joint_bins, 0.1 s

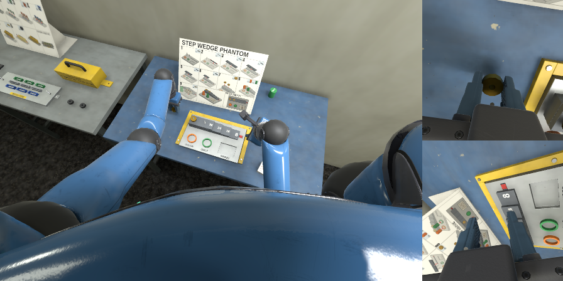R joints 0 -17 141 -1 -96 126, 398 -215 175, 47 -1 -88, -71 59 -39, 41. L joints -9 38 50 0 -87 -16, 640 122 44, 0 0 -100, -43 -90 0, 29. Torso joints 768. Base. Head -7 66. Camera 89 -7 821, 41 -5 -91, -12 -99 0

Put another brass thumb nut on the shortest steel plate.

128 128 128 128 128 128 110 128 127 130 128 126 128 0 128 128 128 128 128 128
